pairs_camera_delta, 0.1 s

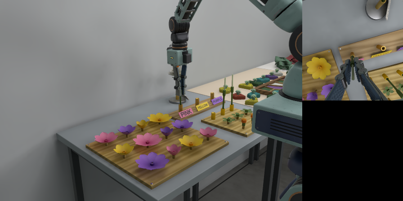R 127 -43 1259, 5 94 33, 74 -26 61, 12. Base. Camera 475, -4 -95 -32

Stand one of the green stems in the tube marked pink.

position x=+0 y=+1 z=+0 rotation rx=+0.1 ry=+0.0 rz=+0.0 grip=+25 | base forward=+0 left=+0 turn_left=+0.0
